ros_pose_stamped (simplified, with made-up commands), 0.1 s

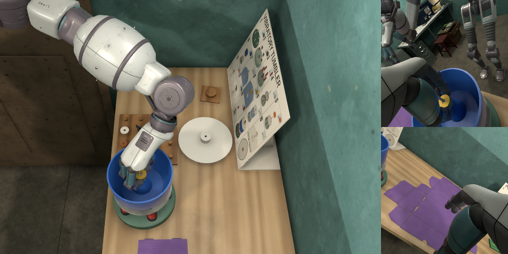R 563 -148 207, 0 -1 -100, 100 0 0, 119, tips 21 -14 152, 30 130 154, 6 130 154. L 697 213 176, 0 -4 -100, 65 76 -3, 22, tips 21 -36 153, 34 -79 154, 9 -79 154. Base. Camera 756 -258 1098, 7 55 -83, 100 -8 3
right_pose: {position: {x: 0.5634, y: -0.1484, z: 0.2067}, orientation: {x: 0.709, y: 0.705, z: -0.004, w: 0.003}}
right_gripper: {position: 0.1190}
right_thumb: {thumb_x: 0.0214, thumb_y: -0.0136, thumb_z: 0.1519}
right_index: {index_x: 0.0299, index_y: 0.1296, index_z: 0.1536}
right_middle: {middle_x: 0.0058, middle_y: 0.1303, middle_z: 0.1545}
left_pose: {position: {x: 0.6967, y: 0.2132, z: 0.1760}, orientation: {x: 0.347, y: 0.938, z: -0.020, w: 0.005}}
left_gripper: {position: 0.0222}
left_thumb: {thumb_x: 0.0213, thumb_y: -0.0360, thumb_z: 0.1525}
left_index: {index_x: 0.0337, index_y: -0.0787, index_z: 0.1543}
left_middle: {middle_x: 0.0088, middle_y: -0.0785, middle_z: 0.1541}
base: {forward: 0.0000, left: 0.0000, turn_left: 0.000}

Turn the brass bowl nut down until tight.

right_pose: {position: {x: 0.5631, y: -0.1486, z: 0.2071}, orientation: {x: 0.709, y: 0.706, z: -0.003, w: 0.002}}
right_thumb: {thumb_x: 0.0212, thumb_y: -0.0135, thumb_z: 0.1519}
right_index: {index_x: 0.0300, index_y: 0.1295, index_z: 0.1536}
right_middle: {middle_x: 0.0057, middle_y: 0.1302, middle_z: 0.1545}
left_pose: {position: {x: 0.6967, y: 0.2117, z: 0.1770}, orientation: {x: 0.564, y: 0.826, z: -0.016, w: -0.008}}
left_gripper: {position: 0.0072}
left_thumb: {thumb_x: 0.0209, thumb_y: -0.0515, thumb_z: 0.1480}
left_index: {index_x: 0.0325, index_y: -0.0709, index_z: 0.1521}
left_middle: {middle_x: 0.0088, middle_y: -0.0695, middle_z: 0.1501}
base: {forward: 0.0000, left: 0.0001, turn_left: 0.000}
